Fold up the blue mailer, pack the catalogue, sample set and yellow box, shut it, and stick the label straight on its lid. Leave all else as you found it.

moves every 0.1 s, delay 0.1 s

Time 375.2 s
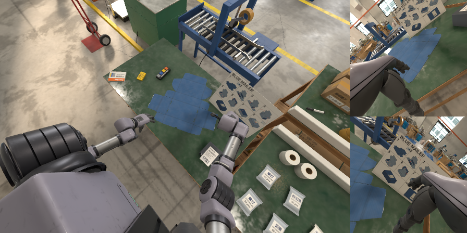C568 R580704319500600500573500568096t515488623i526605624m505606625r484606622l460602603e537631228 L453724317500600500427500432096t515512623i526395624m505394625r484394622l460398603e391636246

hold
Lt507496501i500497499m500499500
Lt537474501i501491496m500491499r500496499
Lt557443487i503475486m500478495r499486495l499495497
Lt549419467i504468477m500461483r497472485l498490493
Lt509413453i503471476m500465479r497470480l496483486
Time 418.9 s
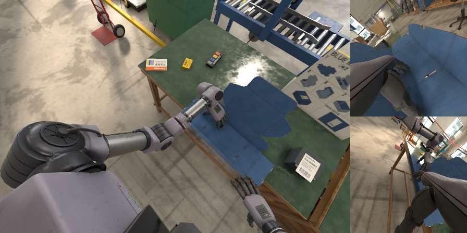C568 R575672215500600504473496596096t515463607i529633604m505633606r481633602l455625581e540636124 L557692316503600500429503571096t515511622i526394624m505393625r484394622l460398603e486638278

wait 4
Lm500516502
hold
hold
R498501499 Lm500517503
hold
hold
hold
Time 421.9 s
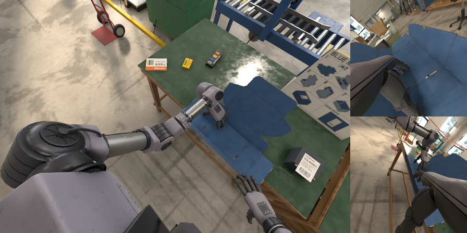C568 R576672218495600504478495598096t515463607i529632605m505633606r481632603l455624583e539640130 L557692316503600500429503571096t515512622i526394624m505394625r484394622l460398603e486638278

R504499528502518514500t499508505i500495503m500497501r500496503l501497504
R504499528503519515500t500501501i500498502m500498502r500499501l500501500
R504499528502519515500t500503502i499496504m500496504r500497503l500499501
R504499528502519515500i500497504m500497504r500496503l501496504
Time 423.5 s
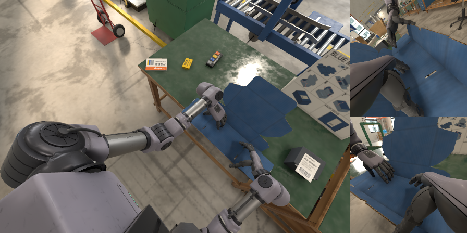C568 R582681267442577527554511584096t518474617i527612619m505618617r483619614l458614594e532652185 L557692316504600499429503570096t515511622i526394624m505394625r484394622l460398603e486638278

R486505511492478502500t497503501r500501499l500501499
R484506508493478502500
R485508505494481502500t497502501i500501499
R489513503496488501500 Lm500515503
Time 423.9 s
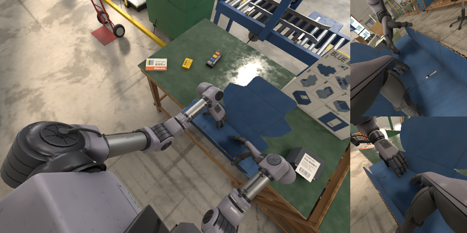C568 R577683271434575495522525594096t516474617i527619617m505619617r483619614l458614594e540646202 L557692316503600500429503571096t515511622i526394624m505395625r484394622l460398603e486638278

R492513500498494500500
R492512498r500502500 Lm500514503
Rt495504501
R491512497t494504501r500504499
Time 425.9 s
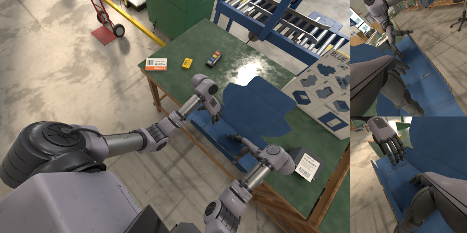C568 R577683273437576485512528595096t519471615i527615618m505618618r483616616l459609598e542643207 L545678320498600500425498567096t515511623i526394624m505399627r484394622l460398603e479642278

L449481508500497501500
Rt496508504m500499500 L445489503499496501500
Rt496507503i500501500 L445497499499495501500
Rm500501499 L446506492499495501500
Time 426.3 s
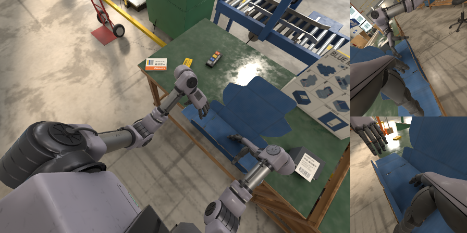C568 R577683273437576485512528595096t519472616i527613619m505617619r483616617l459608599e542643207 L525669323498600501423498563096t515512623i526394624m505394626r484394622l460398603e460647283

Rt496506502i500501499 L449514486499495501500
Rt496504502i500501499 L456522480499496501500
Rm500501500 L465529475
Rt495502501i500502499 L480533470500499500500
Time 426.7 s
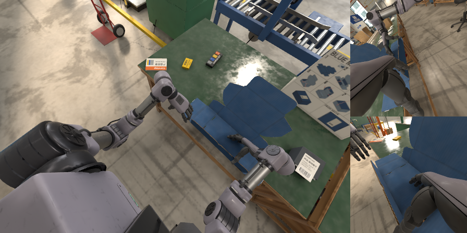C568 R577684273437577486513527595096t520474616i527615618m505617618r483615617l459608599e542643207 L505675318497600500418497557096t515512623i526394624m505394626r484394622l460398603e432649281

Rt495502501 L496535469
Rt496504502 L512528482499501500500
Ri500499500 L525517502499502500500
Rt496506503i500498501m500499500 L533507518501502501500
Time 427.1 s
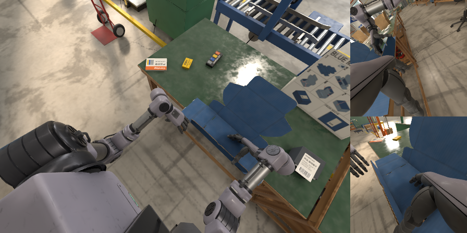C568 R577684273437577486512527595096t519472616i527616617m505618618r483616617l459608599e541643207 L503689306497600499418498557096t515512623i526394624m505394626r484394622l460398603e432652266

Rt495507503 L535503520501502501500l499497499
Rt495508503 L535501517
L536500515l500498499
Rt495506503m500499501 L539499509l500501500
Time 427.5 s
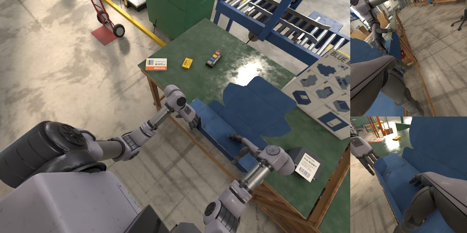C568 R577684273438577486512527595096t520474616i527614618m505617618r483615617l459608599e541643207 L519691314497600500420498559096t515512623i526394624m505395626r484394622l460396602e452652270

Rt495503502r500496502l500499500 L543500502500501499500m500494499l500501501
Rt494502501 L540500491500502499500m500491499l500499500
Ri500501500m500501500 L537501479500503499500m500487498l500501501
Rt495502501 L526502469501504500500m500483496
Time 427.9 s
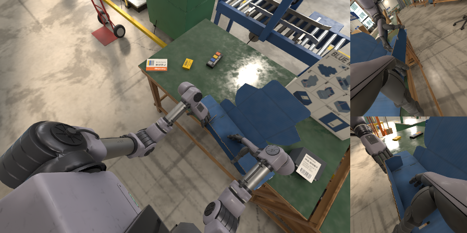C568 R576684273438577487513527595096t520474617i527614618m505616619r483614617l459607600e541643206 L535690317497600499420498561096t515512623i526394624m505405627r484394622l460397602e469648272

L510501466501504500500m500481496
Rt500499500 L500501472501503500500m500479495
Lm500480494
Rt500499499 L502500493m500482494
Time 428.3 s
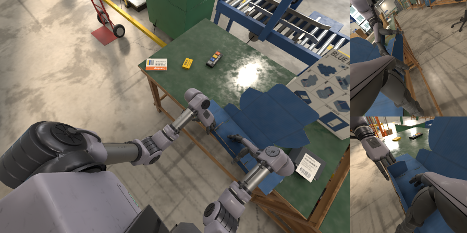C568 R577684273438577488513526596096t515476618i527615618m505617619r484606620l459607599e541644206 L540691307497600499423498564096t515512623i526394624m505399627r484394622l460398603e474647264

Ri500501500 Lm500482494
Lm500483494
Lm500483494
Rt499501500i500502498m500502499r499511496l499506496 L509498508m500484494
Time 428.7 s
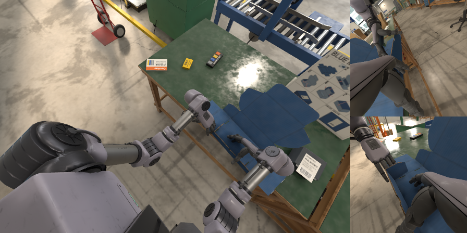C568 R576684273438577488513526596096t516475617i527616618m505617619r484605620l459607599e541644206 L540691306497600500423498564096t515512623i526394624m505395626r484394622l460398603e474647263

Rr499514494l498507495 L518498528500502499500
Rt500499500r499509496 L517498544501502499500m500486494
Rr499507497 L505497550
L488497548501495500500m500494497
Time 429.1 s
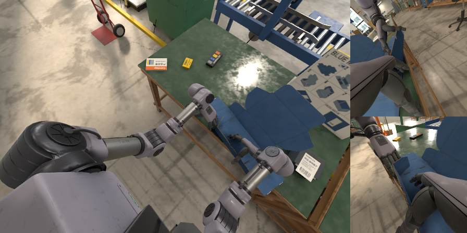C568 R576684273438577488513525596096t515475617i527618616m505619618r482621612l458613595e541644206 L545691316497600500426498567096t515512623i526394624m505386623r484394622l460398603e478643275

Rr500501501 L474498544500489500500m500506503
Rt499500499 L469497539500483500500m500512505
Rr500499502 L471496534500479500500m500512505
Rt499501499 L486496532500479500500
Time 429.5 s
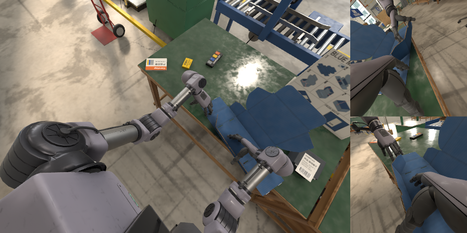C568 R576684273438577488513525596096t516474617i527618616m505619618r482622612l458614595e541644206 L539690334497600499418498558096t515512623i526394624m505384622r484394622l460398603e471641289

Rr500499502 L506498536501481500500
Rr500498502 L525499533501486500500
Rt499496498r500497503 L534500524500490500500
Rt499495498 L529502504501497500500
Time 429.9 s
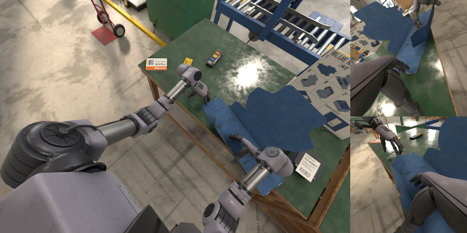C568 R576684273438577488513525596096t516478617i527618616m505619618r482621613l458614595e541644206 L539688351497600498404498529096t515512623i526394624m505393625r484394622l460398603e471637296

Rr500497502 L517504481501506500500
Rt499495498r500498502 L500506466501512500500
L484505465501515500500
Rt499497498r500497502 L478504464500518500500
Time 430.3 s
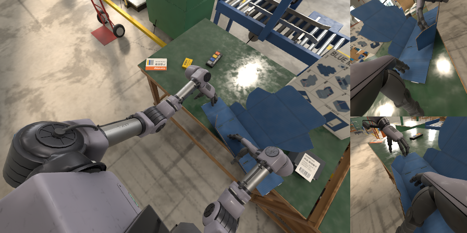C568 R576684273438577488513525596096t515474617i527618616m505619618r482621613l458614595e541644206 L547689346497600499406498534096t515512623i526394624m505393625r484394622l460398603e478635294

Rt499499499 L481503462499521500500
Rr500496502 L488503460499520500500
L495502458499516501500
Rr500496503 L505502461500509501500
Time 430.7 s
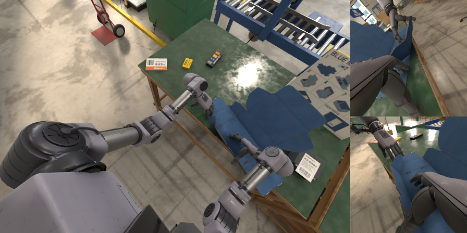C568 R576684273438577488513525596096t515474617i527618616m505619618r482621613l458614595e541644206 L541690329498600500420498560096t515512623i526394624m505393625r484394622l460398603e474642284

Rr501495503 L516501466
L523501477499501501500
Rt498498498r501494504 L526500491
L522500500
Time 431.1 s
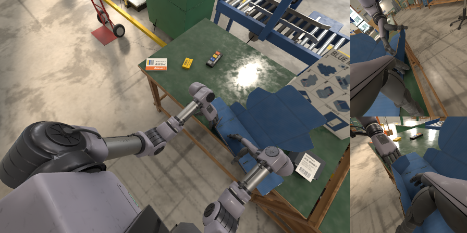C568 R576684273438577488513525596096t515474617i527618616m505619618r482621613l458614595e541644206 L545691316497600501425497566096t515512623i526394624m505396626r484394622l460398603e480643274

L513500500m500486498
Rt500498499r501492504 L506501497m500483498
Rr501491505 Lm500480497
Rt500496498r501490505 Lm500478496
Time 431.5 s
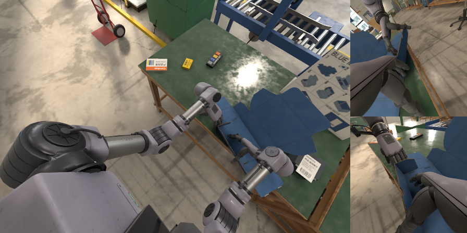C568 R576684273438577489513525596096t514477618i527618616m505619618r482623612l458614595e541644206 L551691315496600500425497566096t515512623i526394624m505406627r484394622l460398603e484640275

Rr501489505 Lt500499501i500502501m500478496r500502500l500501500
Rt500499500r501489505 L499496495499499497500t499500500i500501500m500475495r500500499l500499500
Rr501488505 L492490491497498495500t500499500m500480496r500499500
Rt500501500 L486479490495498492500t500497501i500502501m500498499r500502500l500501501
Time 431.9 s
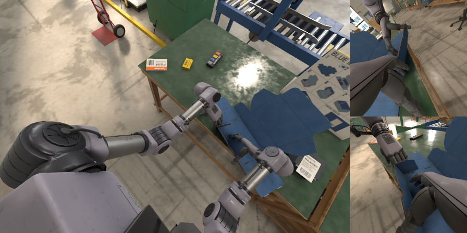C568 R576684273438577489513525596096t515473616i527618616m505619618r483619614l458614595e541644206 L551690315498600499425499566096t515511623i526396625m505395626r484395622l461399604e483641274

L485467495494499489500t500494502i500504502m500507502r501506500l501505503
Rr501493504 L487460500494499488500t500483504i499511503m500511502
Rt499500500 L488457502494499487500t500469503i499517503m500511501
Rr501494504 L490470501495500491500t501459500i499520502m500513501
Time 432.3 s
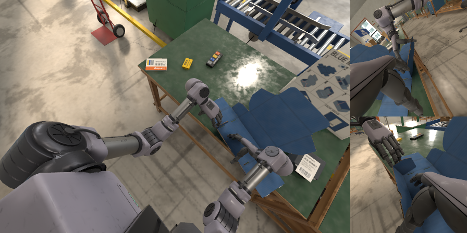C568 R576684273437577488512525596096t516475617i527618616m505619618r483618614l458614595e541644206 L547676313514599492424515563090t515504625i525402627m505396626r484400622l461402605e473646275

L494487500497500496500t501468497i499513500m500509500
L498498499499500499500t500526497i502482496m500497499
Rr501495503 Lt499516500i500503497m500512501r502522502l504516504
Rr500495502 L498501500t499503498i499509496m500521500r503528501l506527504
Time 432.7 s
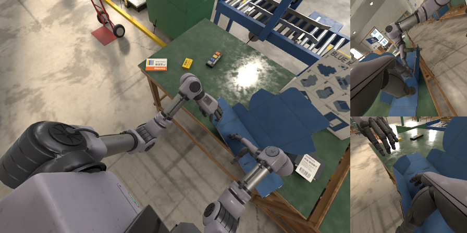C568 R576684273438577488512525596096t516474617i527618616m505619618r483618615l458614595e541644206 L545668313522597489426524562044t516472626i523421629m505407626r484401621l461403606e467647278

Rt498500500 Lt500491498i499512497m500520499r502520500l504519502
Rr500496502 Lt500498498i500499498m500506498r500504498l501504499
L497502500t500507499i501492499m500495499r499494499l499493499
Lt500510500i501490500m500491500r499491499l498490500
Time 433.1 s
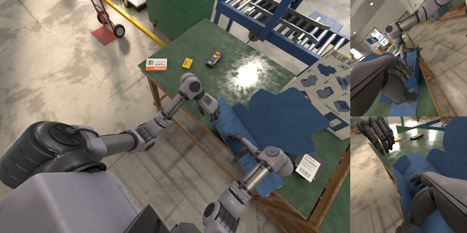C568 R576684273438577488512525596096t515474616i527618616m505619618r483618614l458614595e541644206 L545668313522597488426524562039t515480625i523426626m505426625r487425622l466426610e467647278

Rt499501500r500496502 Lt500511500i501489500m500490500r499490500l498490500
Rr500497502 Lt500511500i501489500m500489500r499489500l498491499
Lt500512500i501489500m500489500r499489500l498491498
Rt498500500 Lt500512500i501489500m500489500r499489500l498491497
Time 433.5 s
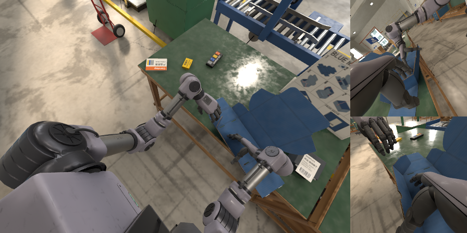C568 R576684273437577488512525596096t515475617i527618616m505619618r483618614l458614595e541644206 L545668313522597488426524562064t515492625i524413626m505413625r486413622l464413609e467647278

Lt501507500i501494500m500491500r499492500l499496499
Rr500498502 Lt516495502i501489497m500491500r499494500l500498499
Lt546466495i503475490m500485499r499490498l499498499
Lt557438478i504465482m500462490r498481495l498490495
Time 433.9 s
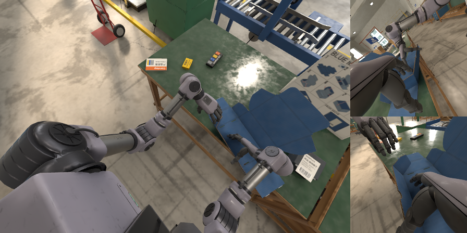C568 R576684273437577488512525596096t515474617i527618616m505619618r483618614l458614595e541644206 L545668313522597488426524562086t519502625i525401625m505400625r485401622l462405607e467647278

Lt537420459i503469480m500454480r497465484l495480487
Rr500498502 Lt497426455i502482485m500469484r497470484l495476482
Lm500487490r498481487l496483485
Rt499500499 Lt480479488i501493493m500493493r499490491l498491491
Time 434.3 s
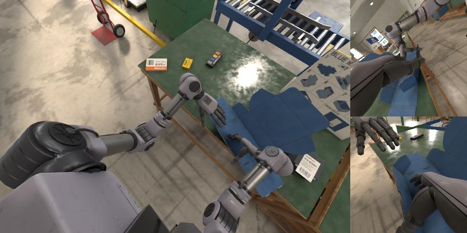C568 R576684273438577488512525596096t515474617i527618616m505619618r483618614l458614595e541644206 L545668313522597488426524562054t579430595i529365606m505357612r482372612l459393600e467647278

Rr500499502 Lt491494497r499493493
R495507495i500499501m500498501r500498502l500498501 Lt495497499l499496495
R495496495t500498499i499496503m500494503r501495504l501495504
R495485494497501503500t500497499i499494504m500493504r501492505l501494504 Lr500499499
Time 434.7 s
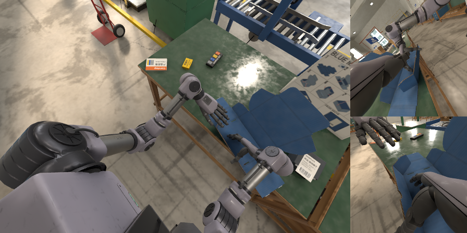C568 R576684273438577488512525596096t515477617i527618616m505619618r483619614l458614595e541644206 L545668313522597488426524562030t557397575i530357597m505347603r480357599l457382590e467647278

R499480491503507499500i499492505m500491505r501490505l502493505 L499500500
R503484485509514496500i499491506m500491505l502492506 L500500500
R501491481512516494500i499490505m500490503r501495502l502492505
R500494481512517494500i499489503m500491501r501495501l502492505
